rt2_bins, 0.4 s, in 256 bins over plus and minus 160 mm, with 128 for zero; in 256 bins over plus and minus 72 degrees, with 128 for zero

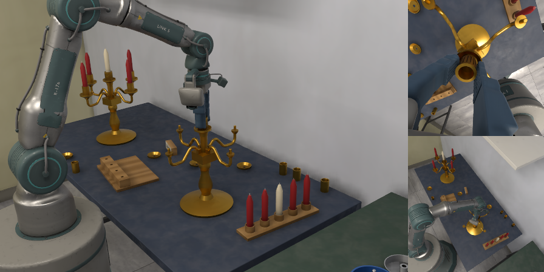R 532 -56 296, 0 0 -100, -81 -59 0, 32. Base. Camera -338 -1149 841, 58 72 -39, 77 -64 -5

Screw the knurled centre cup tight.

0 127 138 128 128 127 43 255 128 128 128
